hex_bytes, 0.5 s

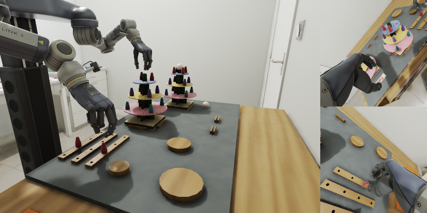R -167 234 516, -1 100 1, 90 1 -43, 23, tips 15 28 124, 24 66 126, 7 66 125, -10 40 66, -21 39 60. L -95 106 1023, 0 100 0, -74 0 68, 52, tips 15 -13 125, 23 -80 126, 6 -81 126, -10 -40 66, -21 -39 60. Base. Camera 326, 0 30 95, 100 0 0

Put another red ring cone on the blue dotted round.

7D880689F8028047D0C118008008008008008008008008008008008008008008007FA80080280080080074D800800800800800800800800800800800800800800800800800800
